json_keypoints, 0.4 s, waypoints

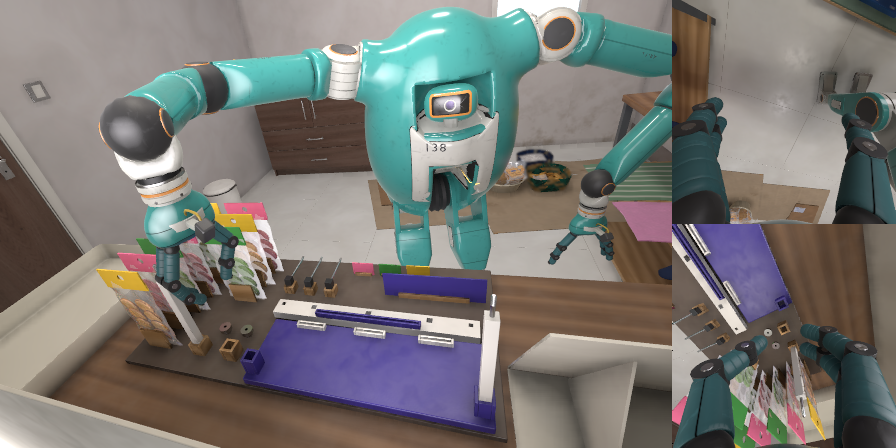R 523 -469 995, 0 -2 -100, 78 -62 1, 36, tips 0 -27 145, 12 26 146, -12 25 146. L 117 364 589, 0 0 -100, -1 -100 0, 126, tips 0 75 145, 12 -74 147, -12 -74 147. Base. Camera 909 -218 1298, -85 -10 -52, -1 98 -18
{"right": {"points": [523.1, -467.1, 1114.6, 501.1, -451.6, 994.3, 544.9, -486.3, 994.8], "thumb": [0.0, -27.3, 144.9], "index": [11.5, 26.0, 146.2], "middle": [-11.5, 25.5, 146.4]}, "left": {"points": [116.8, 363.9, 708.5, 116.1, 290.5, 588.7, 117.2, 436.6, 588.3], "thumb": [0.0, 75.1, 145.4], "index": [11.5, -74.1, 146.5], "middle": [-11.5, -74.1, 146.5]}, "base": [0.0, 0.0, 0.000]}

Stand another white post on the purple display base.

{"right": {"points": [469.8, -573.9, 1094.5, 446.5, -558.3, 974.4, 490.8, -593.1, 974.5], "thumb": [0.0, -27.4, 144.8], "index": [11.5, 25.8, 146.2], "middle": [-11.5, 25.4, 146.3]}, "left": {"points": [116.8, 364.0, 708.6, 116.1, 290.6, 588.8, 117.2, 436.7, 588.4]}}
